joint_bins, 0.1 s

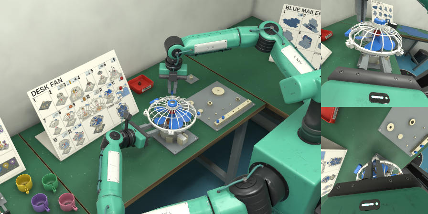R joints 111 14 -106 75 -68 85 104, 660 -26 158, 1 0 -100, -72 -69 -1, 10. L joints 64 55 -69 98 146 -54 103, 587 147 100, -3 -97 -26, -100 3 0, 31. Torso joints 494. Base. Camera -218 899 1168, 54 -53 -65, -69 -72 1

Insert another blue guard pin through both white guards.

128 129 128 129 128 128 129 1 128 128 128 128 128 128 128 48 128 128 128 128
